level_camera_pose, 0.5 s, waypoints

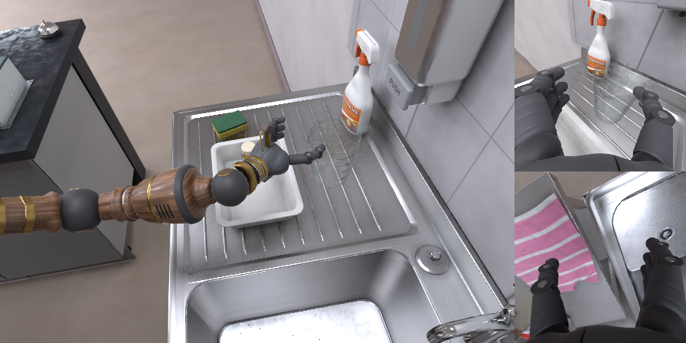R -75 621 -373, 0 100 0, 17 0 99, 126, tips 0 -75 145, 23 74 147, 0 74 147, -23 74 147. L 53 564 557, 65 20 73, 75 -2 -66, 101, tips 0 61 145, 23 -60 147, 0 -58 146, -23 -57 146. Camera 1735, -7 77 63, 100 8 0
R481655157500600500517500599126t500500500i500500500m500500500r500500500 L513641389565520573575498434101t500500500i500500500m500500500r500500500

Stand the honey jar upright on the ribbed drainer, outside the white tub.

L485648396517535592598499482088t500492501i500511500m500510500r500510500
